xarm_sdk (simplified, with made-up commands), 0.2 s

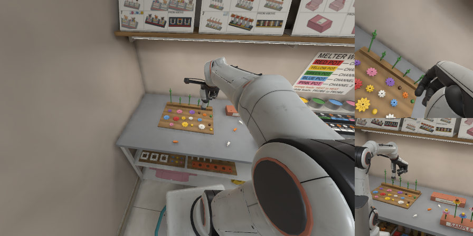R 566 -72 240, -2 -1 -100, 95 -31 -1, 31, tips 22 29 161, 23 102 158, 9 62 105, -14 57 94, -30 55 84. Base. Camera 21 147 689, 70 -8 -71, -12 -99 0
arm.set_servo_cartesian([566.4, -71.8, 239.6, -179.2, 0.6, 71.9])
arm.set_gripper_position(195)
arm.move_thumb(21.7, 29.4, 160.7)
arm.move_index(22.8, 102.0, 158.5)
arm.move_middle(8.5, 61.9, 105.3)
arm.move_ring(-14.2, 57.1, 93.8)
arm.move_little(-30.1, 55.3, 84.5)
base.move(0.0, 0.0, 0.0)

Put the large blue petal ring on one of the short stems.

arm.set_servo_cartesian([591.3, -26.6, 230.9, -179.6, 0.0, 68.9])
arm.set_gripper_position(182)
arm.move_thumb(21.9, 31.1, 159.6)
arm.move_index(23.2, 99.9, 158.1)
arm.move_middle(8.5, 61.9, 104.2)
arm.move_ring(-14.2, 57.1, 92.8)
arm.move_little(-29.9, 55.3, 83.5)
base.move(0.2, 0.2, 0.0)
